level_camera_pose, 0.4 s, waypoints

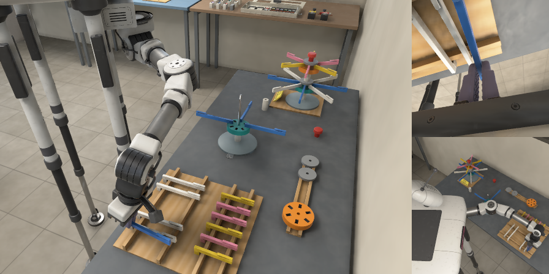R -202 655 497, -23 97 12, -48 0 -88, 7. Base. Camera 1538, 0 61 79, 100 1 0
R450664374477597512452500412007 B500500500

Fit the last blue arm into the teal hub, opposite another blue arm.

R468655398486597520419500442000
